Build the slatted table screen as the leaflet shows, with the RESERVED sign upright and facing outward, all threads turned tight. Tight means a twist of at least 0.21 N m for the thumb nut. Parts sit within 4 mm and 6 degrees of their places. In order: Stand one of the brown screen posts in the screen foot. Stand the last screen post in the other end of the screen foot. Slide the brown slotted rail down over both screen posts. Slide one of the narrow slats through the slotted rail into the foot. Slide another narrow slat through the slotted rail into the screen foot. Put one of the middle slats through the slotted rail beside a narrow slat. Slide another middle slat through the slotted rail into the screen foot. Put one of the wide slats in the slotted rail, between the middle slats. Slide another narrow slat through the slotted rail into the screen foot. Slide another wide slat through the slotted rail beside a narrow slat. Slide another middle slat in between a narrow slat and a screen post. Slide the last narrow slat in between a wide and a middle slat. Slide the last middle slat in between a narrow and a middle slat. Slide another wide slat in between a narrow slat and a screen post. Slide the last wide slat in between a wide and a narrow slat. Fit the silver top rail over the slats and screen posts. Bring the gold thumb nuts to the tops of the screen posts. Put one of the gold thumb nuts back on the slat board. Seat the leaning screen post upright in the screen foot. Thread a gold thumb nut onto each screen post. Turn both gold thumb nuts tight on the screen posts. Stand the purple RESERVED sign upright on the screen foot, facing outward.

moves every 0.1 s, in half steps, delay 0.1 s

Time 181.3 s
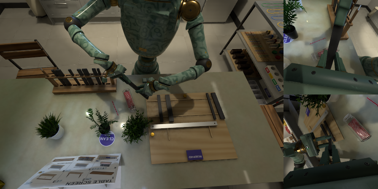C562 R478692374564575483428566521009e395639437 L488706370428567520526499596023e591671396

L499498502499500502514
hold
hold
L502500501
R499500502 L503498500
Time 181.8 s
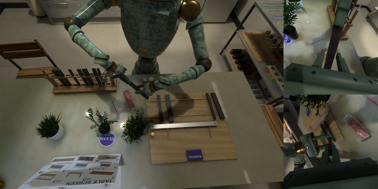C562 R478692374564575483428566521009e395639437 L488706370428567520526500596037e591671396

R494498500 L510490498
R485496503504504501500e492484504 L522482495501500498500
R456490505510510503500 L548478493505494494500
R424482509516516509500 L576478491510488488490
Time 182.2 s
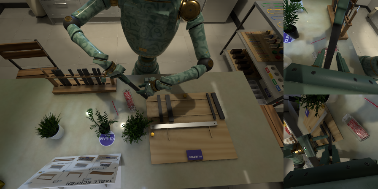C562 R476692375563576483428565524009e394638438 L492703369428567520526499597037e593670396

R396476514521522512500 L601496492518476479500
R378472517524526515500 L619516493526466472500
R368470517527530515500e464448543 L630530495530458468500
R369470515525530516500e469450542 L633534497528454466500
